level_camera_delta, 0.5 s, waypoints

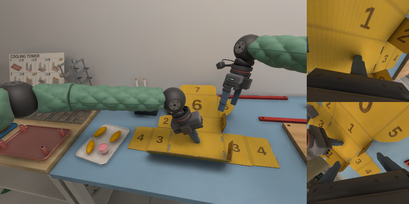R 254 373 511, -23 96 -18, 69 29 67, 110. L 129 496 457, 42 90 -9, 88 -43 -20, 0. Camera 1310, -5 55 84, 100 9 0

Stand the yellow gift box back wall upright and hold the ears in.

R498504504502458496501 L500517498500500501500
